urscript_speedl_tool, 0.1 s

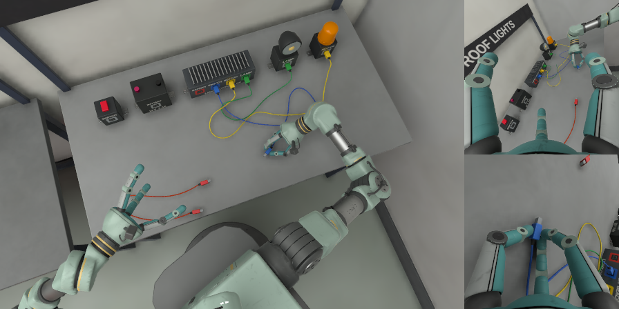R 156 1107 318, -65 71 -28, -61 -27 74, 10, tips 0 -24 147, 7 3 148, -7 4 148. L -178 767 110, 59 20 78, 80 1 -60, 142, tips 0 82 147, 71 -41 147, -71 -41 147. Base. Camera 1129, 2 97 25, 100 -2 0

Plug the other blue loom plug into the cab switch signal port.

speedl(in_tool([0.008, 0.004, -0.010, 0.00, 0.00, 0.00]), a=5) # right
rq_move(235) # right
set_thumb([0.000, 0.094, -0.044]) # right
set_index([-0.108, -0.062, -0.100]) # right
set_middle([0.107, -0.061, -0.100]) # right
speedl(in_tool([0.000, 0.000, 0.000, 0.00, 0.00, 0.00]), a=5) # left
rq_move(0) # left
set_thumb([0.000, 0.000, 0.000]) # left
set_index([0.000, 0.000, 0.000]) # left
set_middle([0.000, 0.000, 0.000]) # left
set_base([0.000, 0.000, 0.00])
